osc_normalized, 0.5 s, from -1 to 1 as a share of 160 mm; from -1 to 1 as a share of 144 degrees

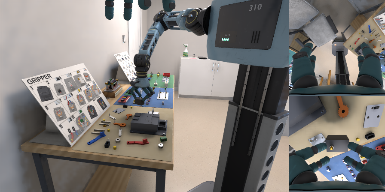R 274 -412 71, 0 0 -100, 41 -91 1, 41, tips 19 -28 112, 19 30 114, -19 25 110, -19 -25 110. L 562 87 448, 0 0 -100, 0 -100 0, 112, tips 19 66 131, 19 -66 131, -19 -66 131, -19 66 131. Base. Camera 695 350 401, -47 -82 -33, -87 50 0

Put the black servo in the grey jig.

[-0.033, 0.737, 0.007, 0.001, -0.001, -0.268, 0.54, 0.000, 0.006, 0.000, 0.000, -0.011, -0.005, 0.000, -0.015, -0.007, 0.000, 0.015, -0.007, 0.000, 0.002, 0.000, 0.000, 0.000, 0.000, -1.00, 0.000, 0.000, 0.000, 0.000, 0.000, 0.000, 0.000, 0.000, 0.000, 0.000, 0.000, 0.000, 0.000, 0.000, 0.000]
